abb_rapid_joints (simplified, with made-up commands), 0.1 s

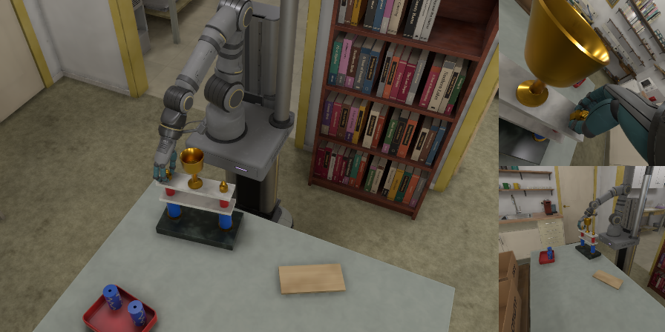R joints 18 -18 15 135 8 25 -5, 413 1 1009, 0 0 -100, 100 -7 0, 17, tips 14 24 104, 18 53 105, 4 54 105. Torso joints 530. Base. Camera 1100 560 1954, -63 -28 -73, -41 91 0
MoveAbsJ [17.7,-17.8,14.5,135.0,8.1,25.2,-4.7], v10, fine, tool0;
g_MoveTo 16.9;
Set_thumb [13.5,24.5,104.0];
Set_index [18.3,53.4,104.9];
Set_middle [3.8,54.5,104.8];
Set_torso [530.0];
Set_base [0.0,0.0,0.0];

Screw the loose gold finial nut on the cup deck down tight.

MoveAbsJ [15.2,-17.4,11.4,135.0,10.4,25.3,-9.9], v150, fine, tool0;
g_MoveTo 18.3;
Set_thumb [13.3,24.1,104.0];
Set_index [18.5,54.1,104.9];
Set_middle [3.9,55.3,104.6];
